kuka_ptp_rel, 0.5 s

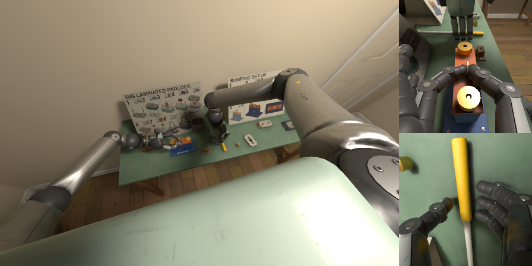R joints 77 31 -113 87 -75 -12 63, 466 -260 872, -11 -24 -97, 5 97 -24, 31, tips 0 -26 145, 23 24 146, 0 23 146, -23 21 145. L joints 35 32 -56 75 -56 29 101, 484 -6 952, -10 -95 -31, -99 11 -4, 0, tips 0 10 143, 23 -78 145, 0 -3 144, -23 -78 145. Torso joints 889. Base. Head -16 58. Camera 122 -19 1600, 50 -15 -85, -28 -96 0

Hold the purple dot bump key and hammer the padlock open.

R: PTP_REL {A1 2.50, A2 0.23, A3 -1.92, A4 2.15, A5 0.27, A6 1.51, A7 1.56}
R: GRIP(33.1)
R: SET_index({index_x 0.0, index_y -0.4, index_z 1.0})
R: SET_middle({middle_x 0.0, middle_y 1.9, middle_z 0.8})
R: SET_ring({ring_x 0.0, ring_y 4.6, ring_z 1.3})
L: PTP_REL {A1 -0.03, A2 0.05, A3 0.06, A4 0.15, A5 0.01, A6 -0.07, A7 0.08}
